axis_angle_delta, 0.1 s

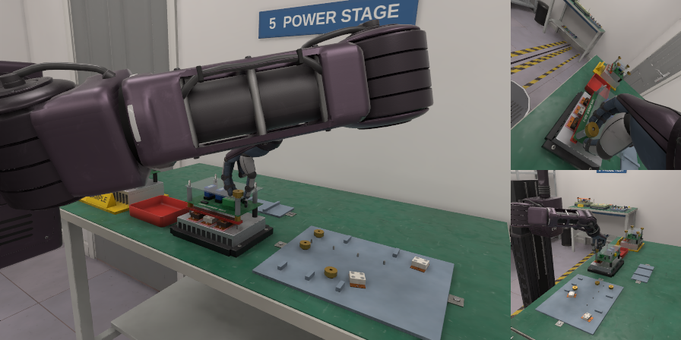R 444 -92 122, 0 -2 -100, 8 100 -2, 23, tips 12 22 104, 20 57 105, 6 57 105, -8 35 47, -18 35 42. Base. Camera -59 -476 324, 80 55 -24, 57 -82 2

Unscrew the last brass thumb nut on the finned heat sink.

position: -0.1 0.1 0.2; rotation: 0.02 -0.01 -1.00 24.0; gripper: 2.4; thumb: 0.0 -0.1 0.0; index: -0.1 0.1 0.0; middle: 0.0 0.0 0.0; ring: 0.0 0.0 0.0; little: 0.1 -0.1 0.1
base: 0.0 0.0 0.0
